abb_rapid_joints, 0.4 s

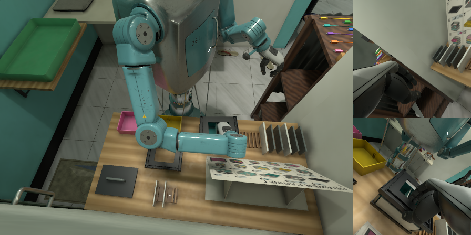R joints 29 33 -37 88 78 -94 -92, 358 -191 106, 0 0 -100, -54 84 0, 32, tips 15 23 125, 21 69 126, 4 70 125. L joints 12 12 -35 132 -19 -106 41, 391 152 227, 8 7 -99, -96 -25 -9, 16, tips 15 -31 124, 21 -62 125, 4 -62 125. Torso joints 419. Base. Camera 420 -530 878, -32 36 -88, 81 58 -6
T_ROB_R: MoveAbsJ [29.3,33.1,-37.3,88.1,78.3,-93.6,-91.8], vmax, fine, tool0;
T_ROB_R: g_MoveTo 31.7;
T_ROB_R: Set_thumb [15.2,22.6,124.5];
T_ROB_R: Set_index [20.7,68.7,125.6];
T_ROB_R: Set_middle [4.3,69.9,125.3];
T_ROB_L: MoveAbsJ [12.1,12.0,-34.7,132.5,-19.4,-105.8,41.2], vmax, fine, tool0;
T_ROB_L: g_MoveTo 16.3;
T_ROB_L: Set_thumb [15.3,-31.0,124.4];
T_ROB_L: Set_index [21.1,-62.2,125.4];
T_ROB_L: Set_middle [4.2,-62.4,125.4];
Set_torso [419.2];
Set_base [0.0,0.0,0.0];

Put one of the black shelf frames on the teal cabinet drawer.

T_ROB_R: MoveAbsJ [29.0,32.5,-37.6,86.1,78.1,-92.6,-93.7], vmax, fine, tool0;
T_ROB_R: g_MoveTo 16.7;
T_ROB_R: Set_thumb [16.5,34.2,122.4];
T_ROB_R: Set_index [21.1,61.3,123.8];
T_ROB_R: Set_middle [4.4,67.2,124.5];
T_ROB_L: g_MoveTo 16.4;
T_ROB_L: Set_thumb [15.4,-30.8,124.4];
T_ROB_L: Set_index [21.0,-62.2,124.7];
T_ROB_L: Set_middle [4.3,-62.6,125.5];
